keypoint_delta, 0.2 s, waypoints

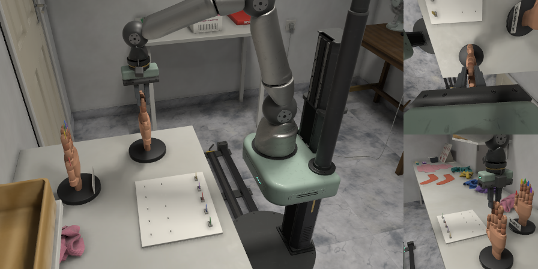R -193 608 1054, 0 100 0, -97 0 -25, 17. Camera 841, 0 58 82, 100 0 0

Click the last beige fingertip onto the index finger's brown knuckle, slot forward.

R500498500484500496516500504
